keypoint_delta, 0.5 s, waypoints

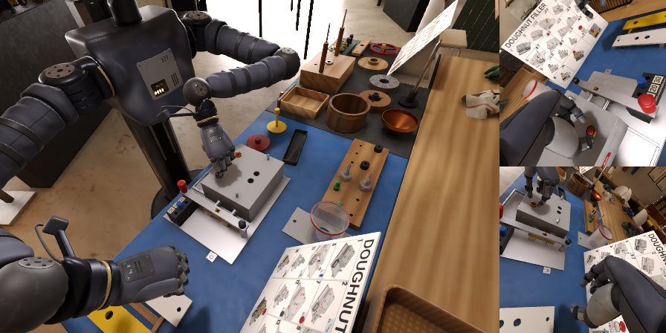R -174 458 133, 0 100 0, 84 0 54, 18, tips 15 24 124, 15 70 125, 6 44 74, -10 40 66, -21 38 59. L -122 515 447, 0 100 0, -44 0 90, 12, tips 15 -28 124, 15 -66 126, 6 -44 69, -10 -39 62, -22 -40 57. Base. Camera 625, -4 75 66, 100 5 0

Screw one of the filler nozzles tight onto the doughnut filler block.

R500500500496500498504500502t500499500i500500500m500500500r500500500l500500500 L500487499500499501500499501t500500500i500500500m500500505r500499504l501501503 B500500500
